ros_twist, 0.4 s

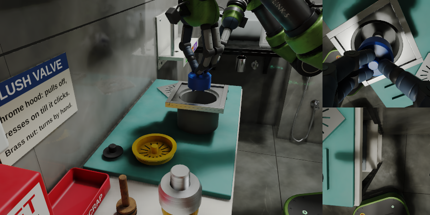R 555 -234 945, 34 -1 -94, -27 -96 -9, 126, tips 0 -75 146, 12 74 147, -12 74 147. L 679 48 1007, -3 4 -100, 54 -84 -5, 3, tips 0 11 145, 12 -10 147, -12 -10 146. Camera 804 585 1199, -7 -88 -47, -100 9 -3

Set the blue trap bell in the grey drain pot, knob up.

right_twist: {linear: {x: 0.000, y: 0.000, z: 0.000}, angular: {x: 0.00, y: 0.00, z: 0.00}}
right_gripper: {position: 0.126}
right_thumb: {thumb_x: 0.000, thumb_y: 0.000, thumb_z: 0.000}
right_index: {index_x: 0.000, index_y: 0.000, index_z: 0.000}
right_middle: {middle_x: 0.000, middle_y: 0.000, middle_z: 0.000}
left_twist: {linear: {x: 0.003, y: -0.001, z: -0.054}, angular: {x: 0.00, y: 0.00, z: 0.00}}
left_gripper: {position: 0.000}
left_thumb: {thumb_x: 0.000, thumb_y: 0.000, thumb_z: 0.000}
left_index: {index_x: 0.000, index_y: 0.000, index_z: 0.000}
left_middle: {middle_x: 0.000, middle_y: 0.000, middle_z: 0.000}
